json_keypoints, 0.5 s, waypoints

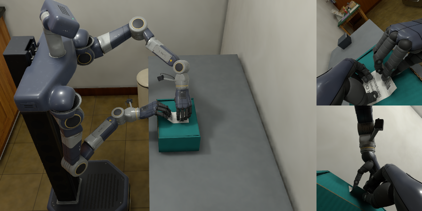R 490 -1 932, 88 1 -48, 48 0 88, 3, tips 14 34 125, 21 52 126, 4 53 125, -13 53 121, -28 51 109. L 545 -5 918, -1 0 -100, -3 100 0, 29, tips 16 -25 125, 20 -69 125, 4 -69 125, -12 -69 121, -27 -72 109. Base. Camera 415 -1113 2044, 2 72 -69, 100 -3 0
{"right": {"points": [385.0, -2.0, 990.5, 484.4, -1.3, 922.3, 495.7, -1.2, 942.7], "thumb": [14.5, 34.0, 125.3], "index": [21.5, 51.7, 125.6], "middle": [4.1, 53.0, 124.9], "ring": [-12.6, 53.1, 120.8], "little": [-27.9, 51.1, 109.2]}, "left": {"points": [545.6, -5.1, 1038.1, 544.3, 19.1, 918.1, 545.6, -29.7, 918.2], "thumb": [15.5, -25.1, 124.6], "index": [20.5, -68.8, 125.2], "middle": [4.1, -69.1, 125.3], "ring": [-12.4, -69.5, 121.4], "little": [-27.0, -71.5, 109.5]}, "base": [0.0, 0.0, 0.000]}

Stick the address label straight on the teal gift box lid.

{"right": {"points": [368.8, -2.3, 994.5, 463.5, -1.7, 918.3, 482.5, -1.6, 951.7], "thumb": [15.7, 28.5, 123.3], "index": [21.5, 62.8, 125.6], "middle": [4.1, 61.7, 124.9], "ring": [-12.6, 62.3, 121.8], "little": [-27.4, 64.0, 109.3]}, "left": {"points": [545.2, -4.6, 1034.4, 544.0, 16.5, 914.4, 545.1, -26.5, 914.5], "thumb": [15.4, -28.7, 123.8], "index": [20.5, -66.3, 124.7], "middle": [4.1, -67.7, 125.1], "ring": [-12.5, -69.9, 121.4], "little": [-27.1, -72.0, 109.5]}}
